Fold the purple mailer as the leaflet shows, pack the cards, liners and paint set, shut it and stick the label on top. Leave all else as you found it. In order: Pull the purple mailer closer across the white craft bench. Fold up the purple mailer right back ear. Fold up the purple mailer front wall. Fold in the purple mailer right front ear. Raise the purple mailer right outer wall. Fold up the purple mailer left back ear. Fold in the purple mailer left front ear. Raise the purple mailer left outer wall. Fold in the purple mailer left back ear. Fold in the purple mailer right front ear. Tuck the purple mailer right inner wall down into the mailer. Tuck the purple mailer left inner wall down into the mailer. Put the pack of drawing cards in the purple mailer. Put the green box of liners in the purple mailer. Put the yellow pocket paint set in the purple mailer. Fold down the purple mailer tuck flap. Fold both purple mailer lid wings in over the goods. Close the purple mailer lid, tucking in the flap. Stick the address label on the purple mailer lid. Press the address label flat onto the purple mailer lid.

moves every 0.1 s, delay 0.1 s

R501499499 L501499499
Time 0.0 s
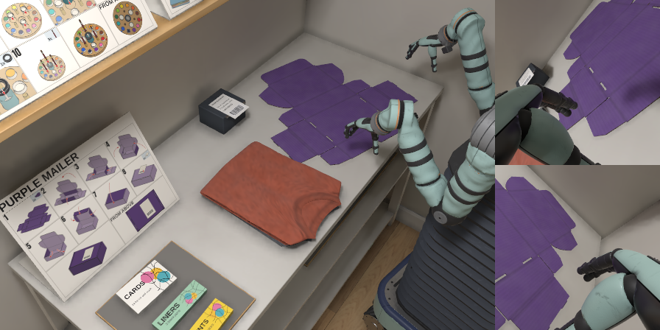C547 R641737585500600500434500575081t513490603i518589604m503590605e692751542 L585756512500600500566500425080t513510603i518411604m503410605e636762455

B500505501
B498517504
L499499498 B496531508
B495543511
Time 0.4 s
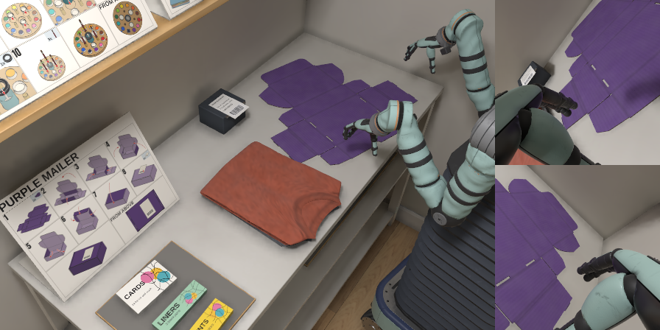C547 R638738583500600499433500575081t513490603i518589604m503590605e689751540 L583756509500600499567500426080t513510603i518411604m503410605e634762452

R495496493 L495500493 B495551513
B494553514
B494548513
B496539510
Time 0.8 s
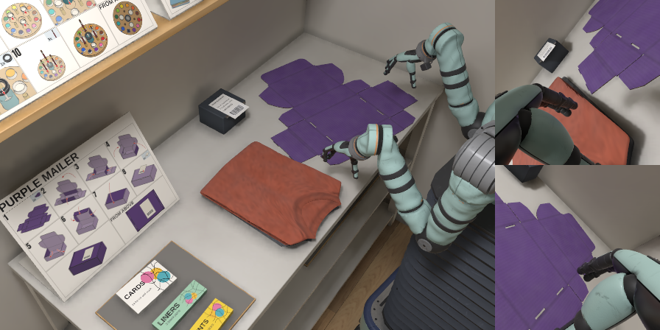C547 R617737561501600500430500572081t513490603i518589604m503590605e673751524 L565756485501600500570500428080t513510603i518411604m503410605e620762434

B498525506
B499510502
hold
hold
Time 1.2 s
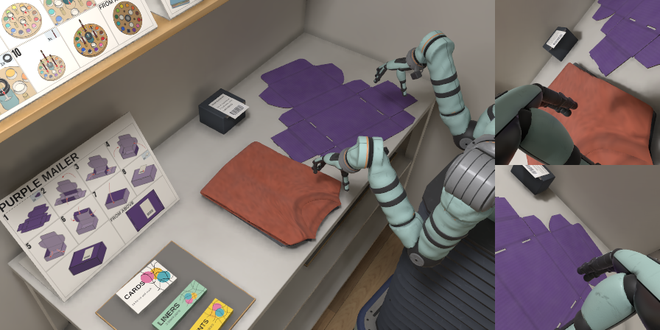C547 R610737554500600500429500571081t513490603i518589604m503590605e664751515 L559756477500600500571500429080t513510603i518411604m503410605e614762425

hold
hold
hold
hold
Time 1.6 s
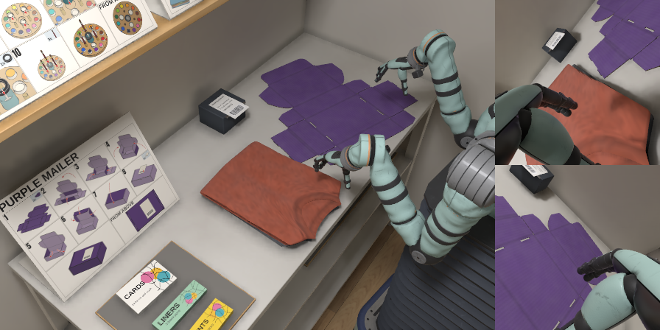C547 R611737555500600500429500571081t513490603i518589604m503590605e664751515 L560756478500600500571500429080t513510603i518411604m503410605e614762424

hold
hold
hold
R501501510503500501500e514502520 L496498515502501503500e481499493
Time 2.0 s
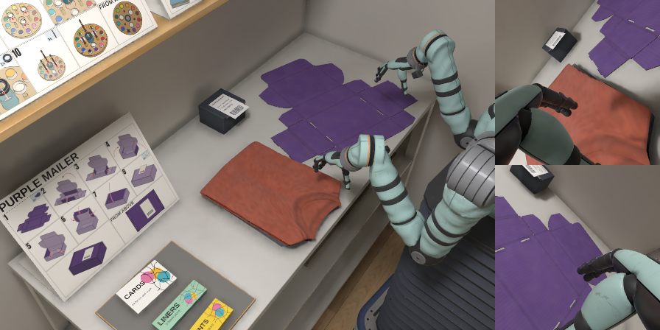C547 R611737555500600500429500571081t513490603i518589604m503590605e664751515 L560756478500600500571500429080t513510603i518411604m503410605e614762424

R500504522505501503500e530503542 L490498531504502505500e462497487
R500507532507502504500e544498557 L487499542505503506500e450492487
R501509538508502505500e548492557 L485499548506503507500e451489495
R503510540508502505500e542490543 L485498549507503508500e463489507
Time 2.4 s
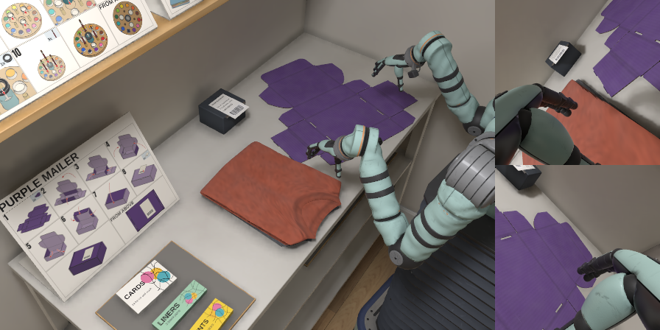C547 R610740566497600509431491572081t513490603i518589604m503590605e675751530 L554756493493600505568509427080t513510603i518411604m503410605e600760421

R503509540508502505500 L485498548507504508500
R502508539509501506500 L485498548507504508500
R501509539509501506500 L485498548508504508500
R501510539509502505500 L484498549508504508500
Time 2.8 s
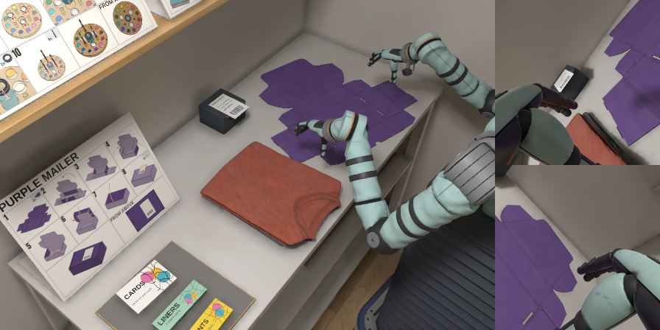C547 R610744584490597521434478572081t513490603i518589604m503590605e690747545 L547756515482597514563522425080t513510603i518411604m503410605e587755427

R501509540510502505500 L484498549507503508500
R501509540510502505500 L484499549507503508500
R501510540509502506500 L485498549507504509500
R501509539509502506500 L485498548507504509500
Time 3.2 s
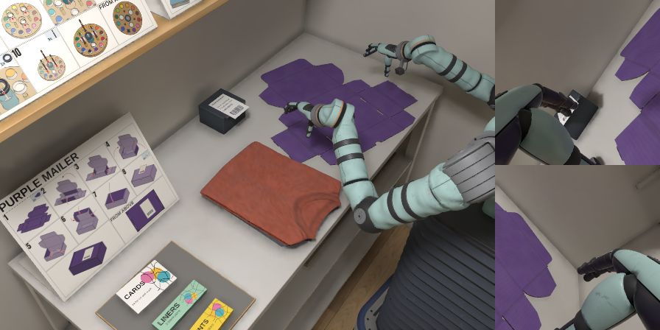C547 R610749602484593534438464570081t513490603i518589604m503590605e697744551 L539756537472593524556536425080t513510603i518411604m503410605e580749439

R501509539510502505500 L485498548507504508500e488476531
R501509539510502505500 L485498549508504508500e486470533
R501509538510502505500 L485498547508503508500e489466536
R501507533508501504500 L485498542506503507500e497467538
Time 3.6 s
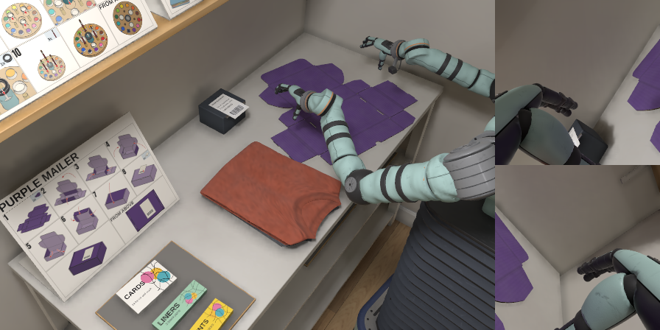C547 R609753618479587545443452566081t513490603i518589604m503590605e699741554 L532756557463587533548548426080t513510603i518411604m503410605e574738452

R501505525507501503500 L488497535505503506500
R501502513 L495497519
L500497505502501501500
R500497498
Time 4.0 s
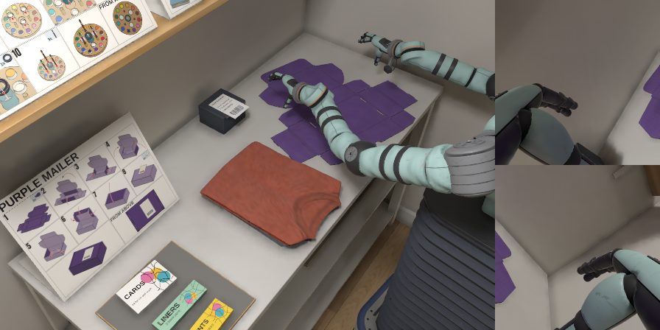C547 R609756630477582553446444563081t513490603i518589604m503590605e697739555 L527756572457581539541556428080t513510603i518411604m503410605e574727466

hold
hold
hold
R500498499 L500497498
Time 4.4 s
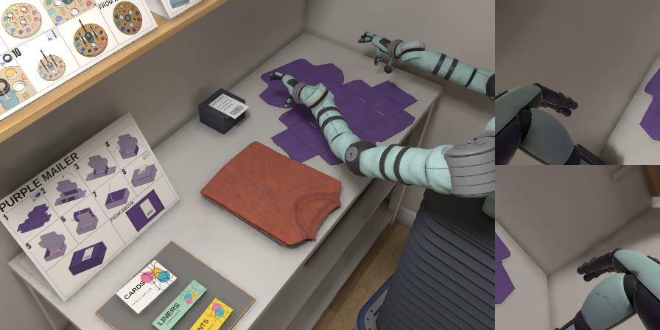C547 R609756630477581553446444562081t513490603i518589604m503590605e697739555 L527756572457581540541557429080t513510603i518411604m503410605e575727466

R500497499
L501497497
R500497498
hold
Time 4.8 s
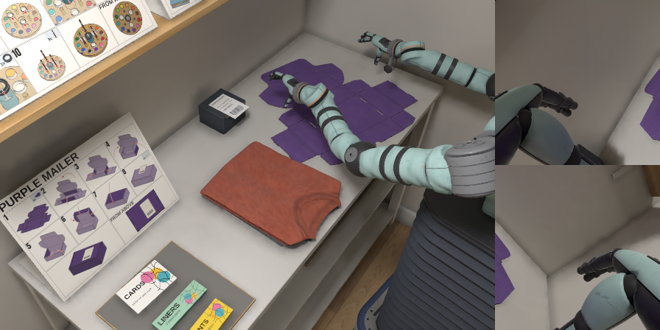C547 R609756630477581553446444562081t513490603i518589604m503590605e697739556 L527756572457581540541557428080t513510603i518411604m503410605e574727466

hold
R500501499e497505498 L500501499e503503503
R500509499e492518492 L500509499e507515504
R500518499e488531488 L501518498e509528504
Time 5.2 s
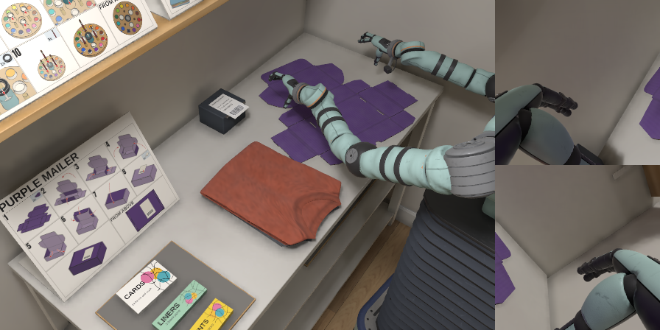C547 R609757630476581553446443562081t513490603i518589604m503590605e696740555 L527757572458581540541557428080t513510603i518411604m503410605e575728466

R500523499e487536487 L500524498499500500500e510533505
R500524499e488535488 L499525499e510532506
R500521499e489532490 L500521499e508531505
R501515498e489530492 L501515498e507531503
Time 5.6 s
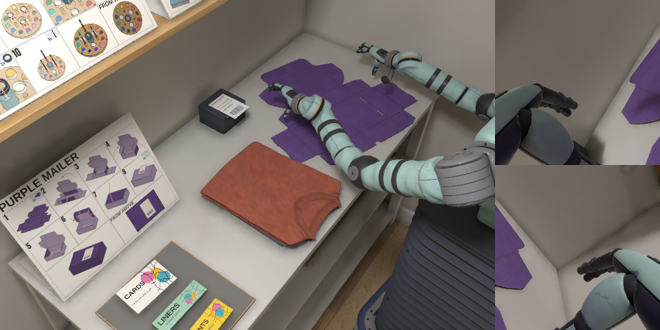C547 R609768630477582553446444563081t513490603i518589604m503590605e692754550 L527769572458582539541556428080t513510603i518411604m503410605e579741468

R501507498e489528494 L501507498e506530504
R500499498e490516495 L500499498501500501500e506516504
Re493504497
hold
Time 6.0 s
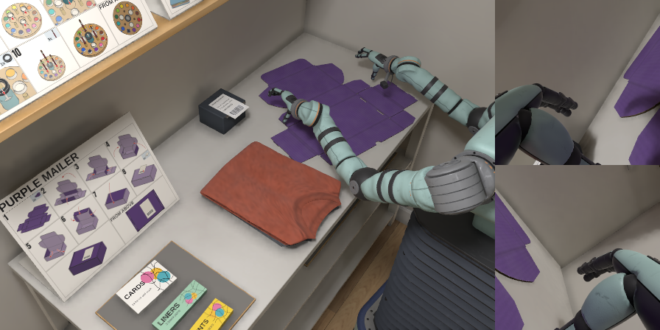C547 R609771630476581553446444562081t513490603i518589604m503590605e688766547 L527772572458581540540556428080t513510603i518411604m503410605e582754469

hold
hold
R500506500 L501506500
R500513501500500501500 L501512501
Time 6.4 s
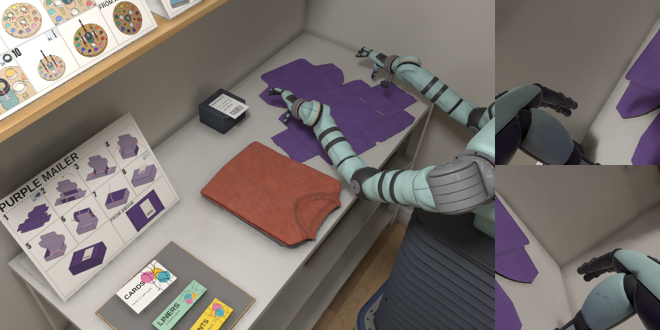C547 R609772630476581553446443562081t513490603i518589604m503590605e688766546 L527772572457581540540557428080t513510603i518411604m503410605e582753469

R501515501 L501514501501500499500e496495502
R501513500 L501513500e495495502
R501508499 L500508499e498496503
Le499498502
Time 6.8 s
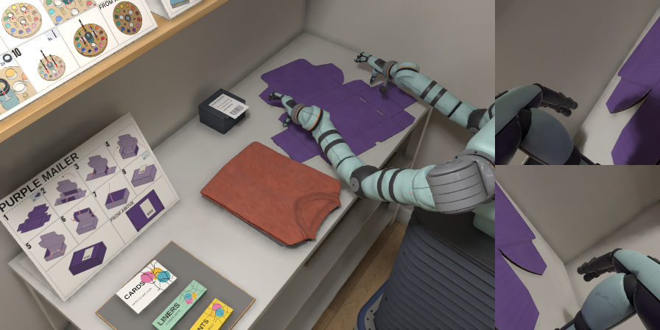C547 R609778630476581553447443562081t512490603i518589604m503590605e688766545 L528777573458581541541557429080t512510603i518411604m503410605e582752469

hold
Rt501497499
R500502500t501496499 L499502498t502503499
R502501497 L503501493500499500500
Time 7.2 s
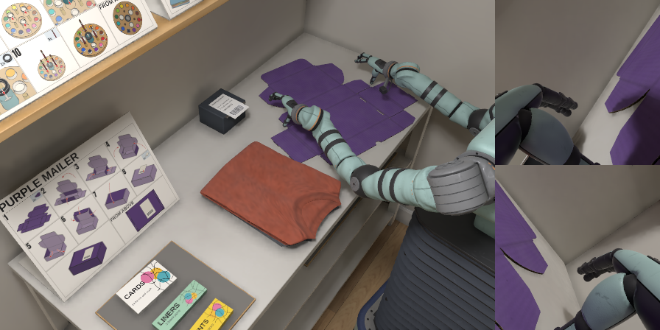C547 R610778630476581553446443563081t512492604i518589604m503590605e688766545 L528778573458581540541557428080t512509604i518411604m503410605e582751470

R504500494501498500500t501496499 L507500486500497500500
R502500494501495500500t502494498 L512499478501494501500t502506498e512521482
R499500496501492500500t502493498 L516499472501491501500t502507498e512523478
R496500496500490501500t502491497 L517500470500490501500t502507498e512521478
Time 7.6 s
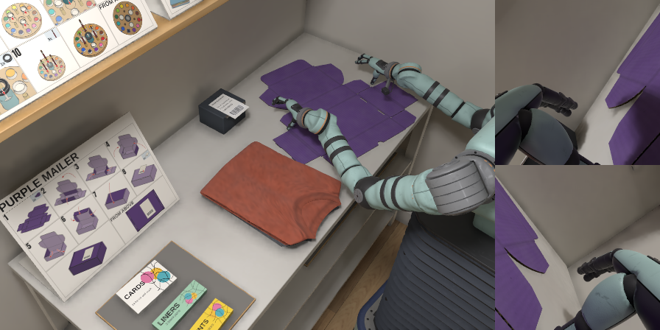C547 R610778628474581552443443559081t512493604i518589604m503590605e691767545 L532778566456581538545557431080t513508604i518411604m503410605e585758464

R495500496500490501500t503492497 L517500470500490500500t501506498e510518478
R494500495500490500500t504492497 L517500471500490500500t501506498e509516479
R493500494500490500500 L516500471500490500500e508514480
R493500494500490500500 L516500472500490500500t501505498e506511482
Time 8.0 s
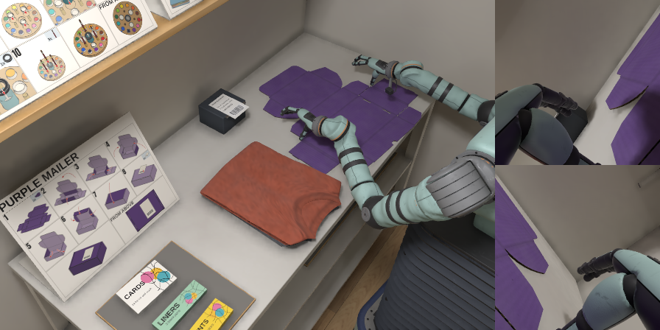C547 R607778627466581548435443550081t511488602i518589604m503590605e696763551 L539777553451581531555557438080t514511603i518411604m503410605e590766455

R495500494500491501500t505497499 L515500476500492500500t500505498e504508485
R497500496500495501500t506498500 L509501485500495500500t500504498e501504491
Rt506499500
Rt506500501 Lt499503499
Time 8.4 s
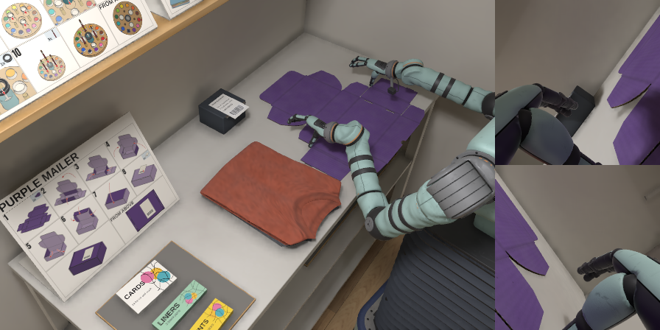C547 R605777625461581544430443543081t511486601i518589604m503590605e700758556 L544778545448581526561557444080t514511603i518411604m503410605e592770448

Rt507501501
Rt507502501 B499500500
Rt507503501 B490499500
Rt507503501 L499500498500500501500 B476497499
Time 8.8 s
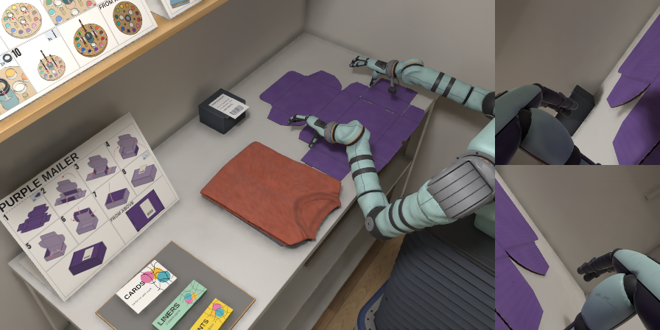C547 R606777625462581544430443544081t511486602i518589604m503590605e700758557 L545778545449582526561556444080t513511603i518411604m503410605e592770448

Rt508502501 Lt499506498 B462495499
Rt507494499 B455493499
Rt505491498 Lt502511496 B455493498
Rt503493498 Lt503507497 B464495499
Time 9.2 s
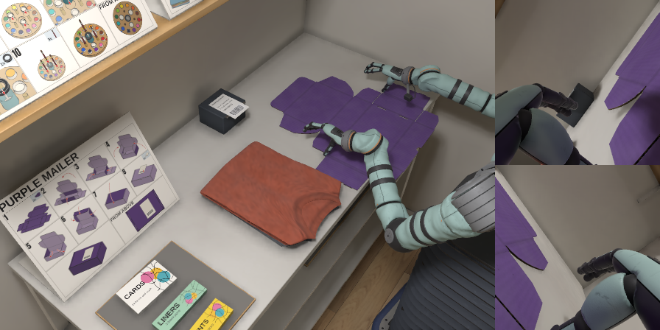C547 R620777614461581544430443544081t516492604i518589604m503590605e713758547 L559777534448581526560557444080t510511603i518411604m503410605e604770439

Rt502495498 B479497499
Rt499498499 Lt503500500
Rt496500500 Lt501497502
Rt497501501 Lt501495503
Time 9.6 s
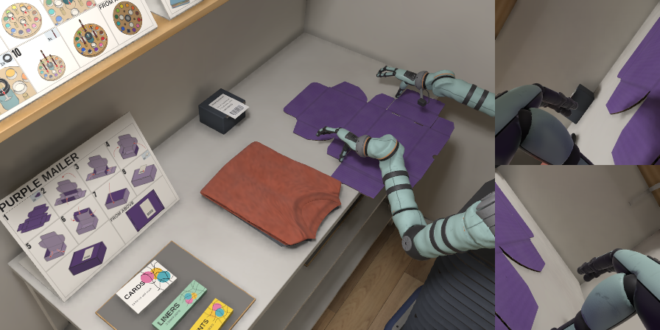C547 R627777610461581544431443544081t517486602i518589604m503590605e721758541 L566777530448581526560557444080t512518599i518411604m503410605e612770433

Rt498504502 Lt502491504
Rt496505502 Lt502488505
Rt496505502 Lt502487505
Rt495504501 Lt501492503
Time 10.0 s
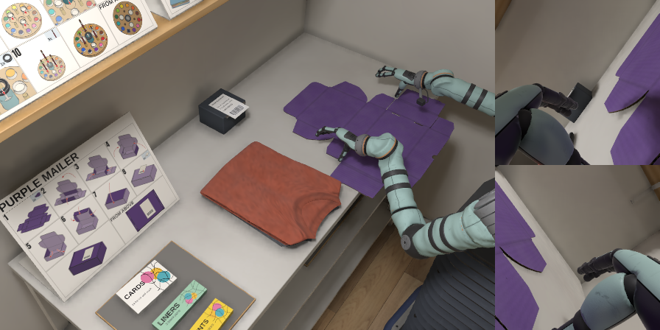C547 R627777610462581544431443545081t515488603i518589604m503590605e721758541 L565777530449582525561556443080t513513602i518411604m503410605e612770434

Rt496504501 Lt501497501
hold
hold
R498496501500500500500t501502501i500499500m500499500 L502489503500500500500t501500500e495496505
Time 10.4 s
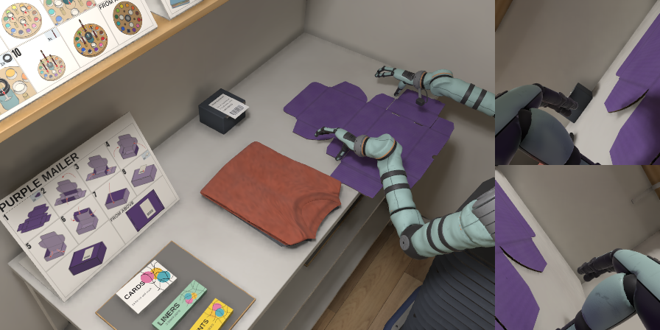C547 R626778610462581544431443544081t511491604i518589604m503590605e721758541 L565778531448582526560556444080t513509604i518411604m503410605e612770434

R496494504t501510502i500493502m500495500 L507480507i500501500m500501500e490493509
R496494504500500499500t502521504i500486504m500491501 L521481508498503498500t500501500e489492509
R497495502499499497500t502525503i499483504m500490501 L535486507496506495500t499500500i500502501m500502500e490492508
R498497500498498493500t501498499i500499499m500497500 L539493504493509492500e490492506
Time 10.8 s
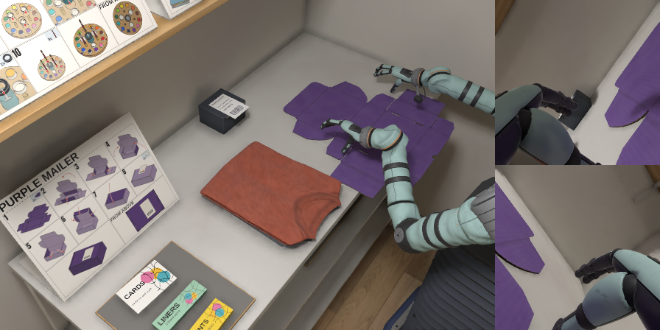C547 R625777612463582543430445545066t512503607i518580607m503584606e719757542 L571772534451583525560553440080t513509604i518412604m503411605e609768436

R498501499496498491500t500495499i500502499 L537501502491512490500t499498501i500502501m500503500e489493505
R498502499495497490500t500505500i500496500m500496500 L536504502490513490500e488492506
R498503500496497490500t500494498i500503499m500496500 L535505503490512489500t500497501i500503500m500503500e489490508
R498503500496497490500t500495498i500501499 L536505503491512489500t500494501i500502500m500501500e489489510
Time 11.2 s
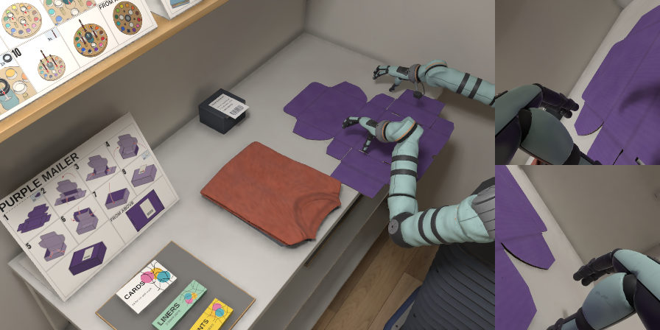C547 R624778612473589537421458545057t513508607i517576607m503580606e718751548 L588773536467592521555537425080t512508604i518414605m503414605e604765439

R497502499495497489500m500496499 L536505503490513489500t500485503i500507502m500504501e488487511
R497502499496497489500t500497499i500500499 L536504503490513489500t500498500i500501500m500501500e488485514
R498502499496497490500t500502500i500498500m500495500 L536504503490513489500t500492501i500507501m500504500e488483515
R498502499496496491500t500504500i500497500m500497500 L536505503490513489500t500506498i500498499m500501499e489482516
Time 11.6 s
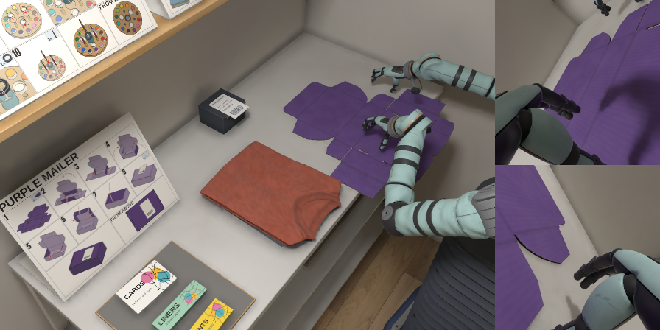C547 R623780612486594530414474543063t513501605i517578606m504575605e713745552 L605776538485598511543517412069t513499606i518419607m503417606e600759443

R498501499497494493500i500496500m500496500 L534506502491512489500t500503499i500497499m500502500e490482516
R499501497500491496500t500503500m500497500 L525510501493508492500i500494498m500501500e495489510
R500499496501487499500t500503500i500497500m500495500 L514515500496505495500i500496498e501497504
R501499496502486500500t500503500i500497500 L507515499i500496498
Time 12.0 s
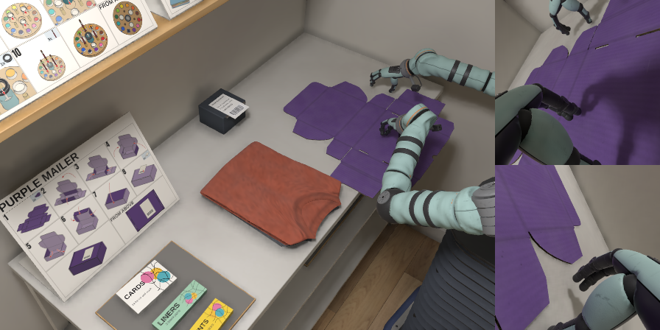C547 R623782612491596527407482533055t513505605i517574606m504571605e710742554 L617780539498600501531501405069t512502605i517421607m504419605e596753449

R501499496502486500500t500506500i500494500m500495500 L503513498i500496498
R501499496501485500500t500503500i500497500 L500507499t500498500i500494498m500501500
R500499497501485500500t500503500i500496500m500496500 Lt501485501i500502500m500506500
R499500498502487500500t500504500i500496500 Lt501474500i500510501m500510500
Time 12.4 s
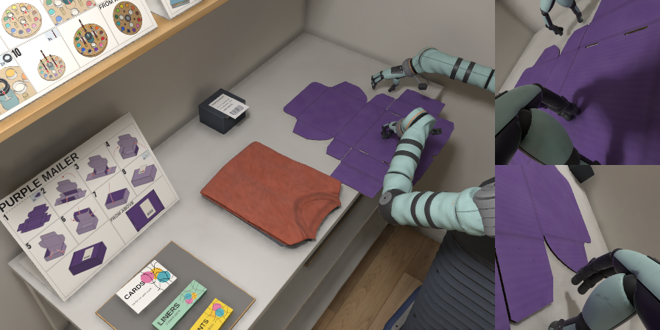C547 R623782611485595527402482511046t513509605i517569606m504566605e711740555 L619784539499600501530501405070t512502605i517421607m503419605e597754449

R499501498501489500500 Lt502469499i500513501m501511500
R500500498500494500500t500504500i500495500 Lt502471499
R500499499500498500500t500501500i500499500 Lt502481499i500506500m500502501
Rt500509499i500493499m500496500 L499507498500500500500t501493500i501501499m500497501
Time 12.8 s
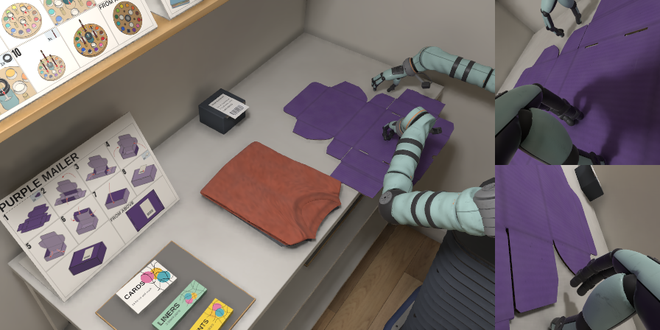C547 R623782610481595526402481498039t513513605i517565606m504564605e709740555 L619783539500600500530500405046t512488606i517430608m504429605e597753449

Rt500502500i500499500m500499500 Lt501501499i501497498m500495500
Rt500505499i500496499m500498499 Lt501504500i501496498m500495500
Rt500498500i500502500m500502500 Lt500507500i501495498m500495500
Re497504497 Lt500509500i500495498
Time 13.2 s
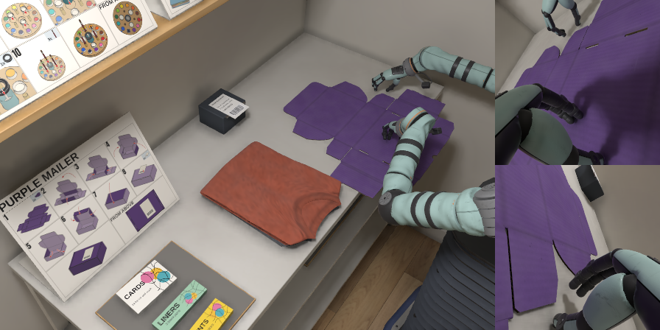C547 R623782610481595526402481498031t513517604i517561605m504561605e709740555 L619783539500600501530501405049t513488605i517428607m504424605e597754449

Re492512492 L500507499t500510500i500494499m500497500
Re488516488 Lt500511500
R499498499e485516487
Re483515486 L500507497t500511499i500498499
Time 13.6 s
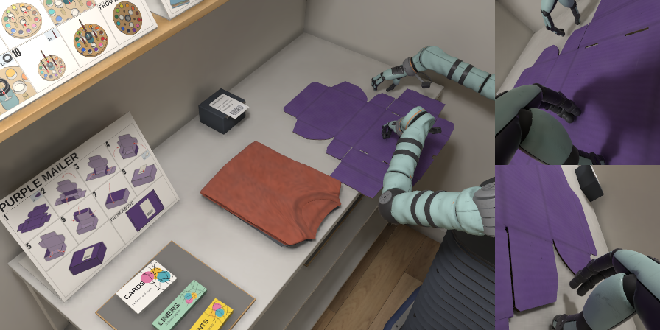C547 R623782610481595526402481498035t513516604i517563605m504563605e706744552 L619783539500600500530500405054t512489606i517422606m503423605e597753449

Re482513486 Li500498500
Re481510486
R500499499
Lt500511500
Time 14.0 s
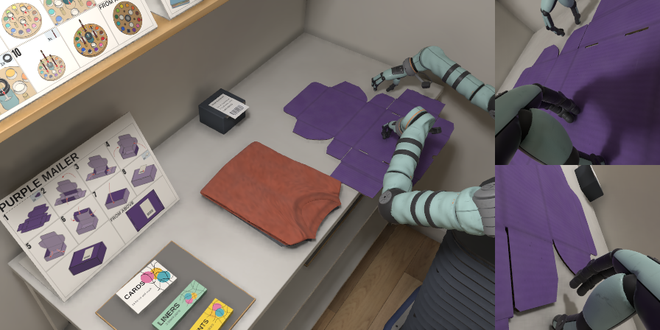C547 R623782610481595525402481498035t513515604i517563605m504563605e699750546 L619783539500600500530500405056t512490605i517420606m504423605e597753449

hold
hold
hold
R499497494 L501507494m500497500
R499497491501500499500 L503507492
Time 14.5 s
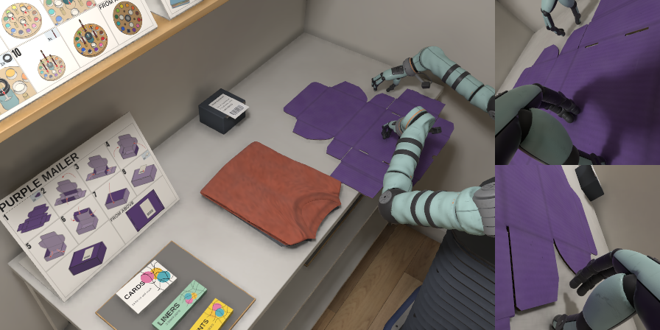C547 R623782610481595526402481498035t513515604i517563605m504563605e699750545 L619783539500600500530500405057t512491606i517420606m503423605e597753449

R499498493 L503506493503500504500
R500498497500500500500 L503506494506500507500
R500498498 L502506495507500508500
R499498498 L502506496506500508500
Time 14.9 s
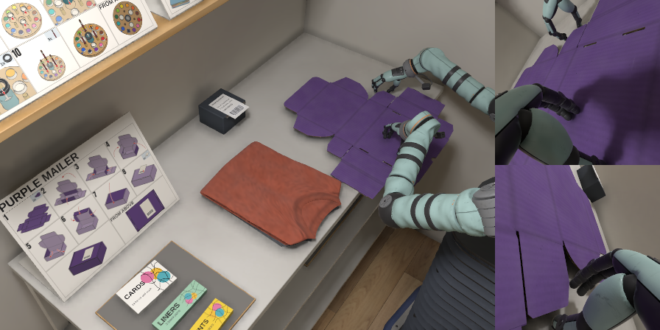C547 R623782608482595526402482498035t513515604i517563605m504563605e700752544 L620783538493600506530508405063t512495606i517420606m503418604e597755447

R496498496 L501506497504500505500
R493498493 L500506497501500501500t501505499
R492493492502498501500 L499506498498500498500i500501500
R493487491503497502500 L499506499496500496500
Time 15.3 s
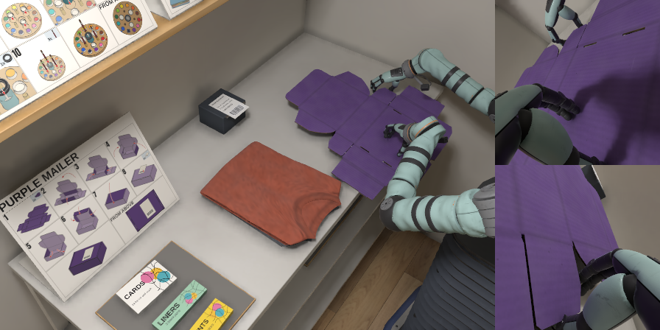C547 R621782606482595527402482497036t512514604i517563605m504563605e699752544 L620783538488599510529513405064t512496605i517420606m503418604e598757446

R493486491502496501500t502502500e496501498 L499506499496500495500
R492487491500495499500t503504500 L498506498496500494500t501504500
R489489488497494494500t504505500 L498506498496501494500i501500500
R487492485496492490500 L498506498496500494500
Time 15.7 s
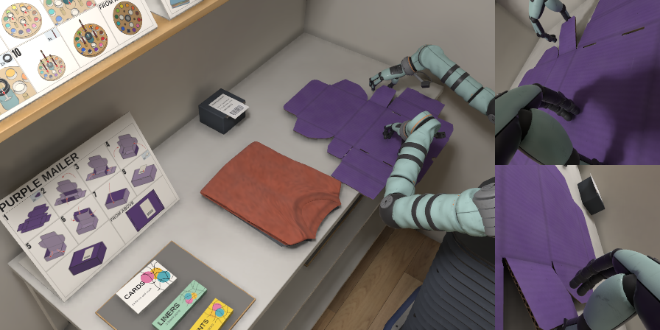C547 R618776603481594527402483490038t510513604i517563605m504563605e698752544 L620784538496600503530504405064t512497605i517420606m503419604e598756447

R486491481497490490500t505505500 L499506498
R485489477498488491500t506506500
R484492475499489492500 L500506498500501500500
R484495474499491494500
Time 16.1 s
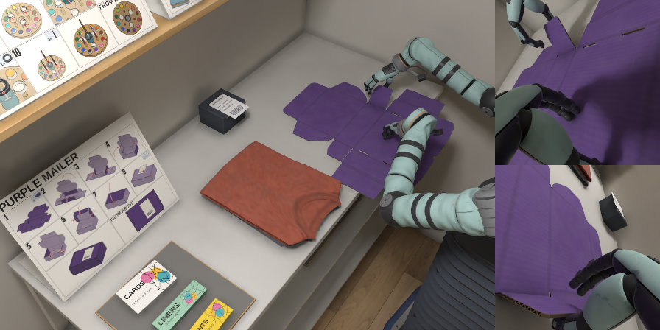C547 R612773595491597521403496475034t514516604i517563605m504563605e691746546 L619784538500600500530500405064t512497605i518420606m503419604e598755448

R484501474499494497500
R484505476500498499500t501501500
R486509480
R489509484t501500500
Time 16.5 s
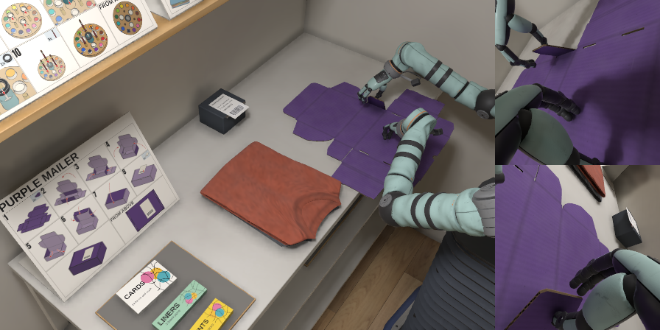C547 R605774584494598520405501468033t515518604i517563605m504563605e687746544 L619784538500600500530500405064t513497605i518421606m503420604e598755448

R496493494t500499500
R504475504500501501500
R511464508499503502500t499499500
R516461505498503502500t499498500i500502500m500502500 L500504497
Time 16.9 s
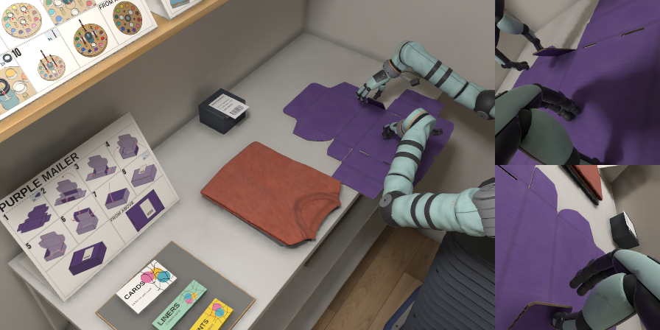C547 R605769583493598520405500470034t514517604i517563605m504563605e686746543 L619784538500600500530500405064t513497605i518421606m503420604e598755448

R526475490497503503500t498497500e519510500 L500496498e496496501
R535493474495504504500t499497500i500502500m500502500e531527490 L498487501e491489505
R539503466493504504500t499497500i500502500m500502500e538531486 L488486512e491483512
R540507464493503504500t500497500i500502500m500502500e540529483 L478492523t500502500i500499500m500500501
